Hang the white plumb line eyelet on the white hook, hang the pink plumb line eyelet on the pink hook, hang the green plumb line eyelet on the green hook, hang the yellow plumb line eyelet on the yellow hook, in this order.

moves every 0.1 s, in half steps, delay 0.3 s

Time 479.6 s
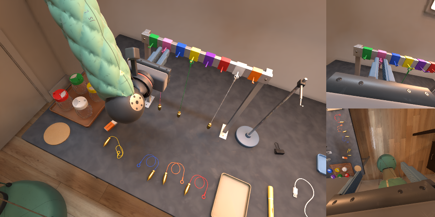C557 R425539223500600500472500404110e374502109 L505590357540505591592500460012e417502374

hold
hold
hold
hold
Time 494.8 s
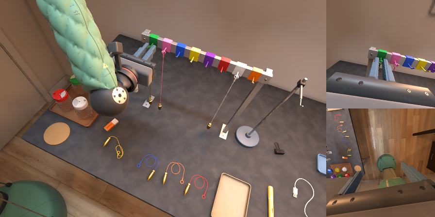C557 R425539223500600500472500404110e374502109 L495591362540505591592500460012e411503383

hold
hold
hold
hold
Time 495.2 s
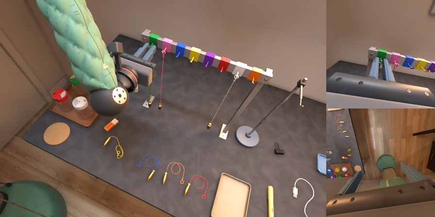C557 R425538223500600500472500404110e374502109 L495591362540505591592500460012e411503383

hold
hold
hold
hold
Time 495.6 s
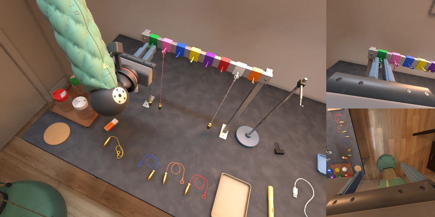C557 R425539223500600500472500404110e374502109 L495591362540505591592500460012e411503383

hold
hold
hold
hold
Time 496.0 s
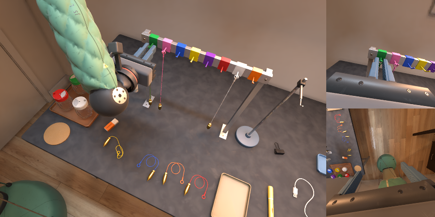C557 R425539223500600500472500404110e374502109 L495591362540505591592500460012e411503383

hold
hold
hold
hold
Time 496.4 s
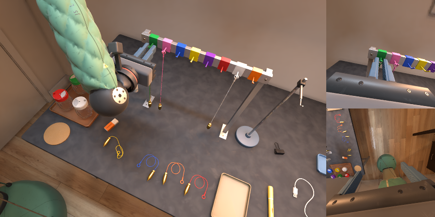C557 R425539223500600500472500404110e374502109 L495591362540505591592500460012e411503383

hold
hold
hold
hold
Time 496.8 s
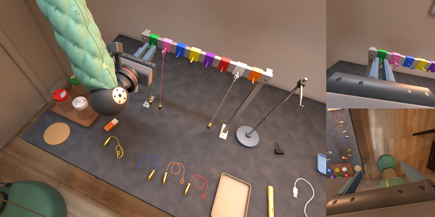C557 R425539223500600500472500404110e374502109 L495591362540505591592500460012e411503383

hold
hold
hold
hold
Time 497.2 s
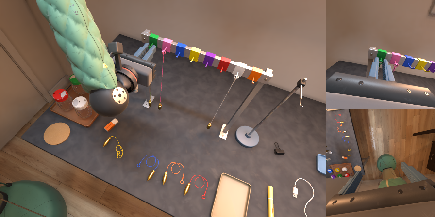C557 R425539223500600500472500404110e374502109 L495591362540505591592500460012e411503383

hold
hold
hold
hold
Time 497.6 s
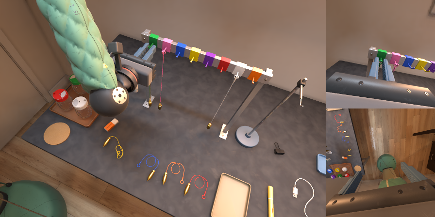C557 R425539223500600500472500404110e374502109 L495591362540505591592500460012e411503383

hold
hold
hold
hold
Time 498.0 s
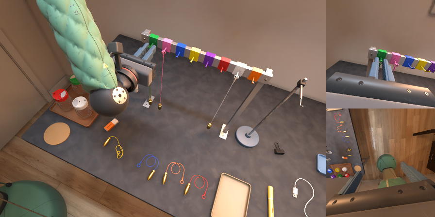C557 R425539223500600500472500404110e374502109 L495591362540505591592500460012e411503383

hold
hold
L498496499500500500514
hold
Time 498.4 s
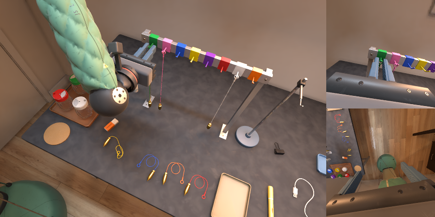C557 R425539223500600500472500404110e374502109 L495591362540505591592500460012e411503383

hold
hold
L493494495
L490494487
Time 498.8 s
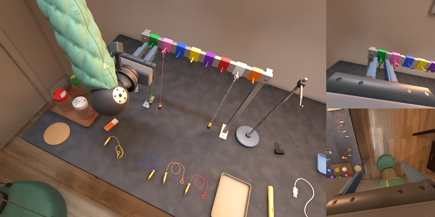C557 R425538223500600500472500404110e374502109 L496591362540505591592500460026e411503383

L485496473502500501500
L477498454500500504500
L470498441500500511500
L468496438498502521500e523490464
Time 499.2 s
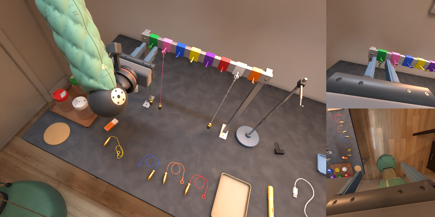C557 R425538223500600500472500404110e374502109 L494591359540505591592500460026e411503382

L471496442497502529500e516484463
L476496452497504535500
L477498459498504538500
L480498464496506537500
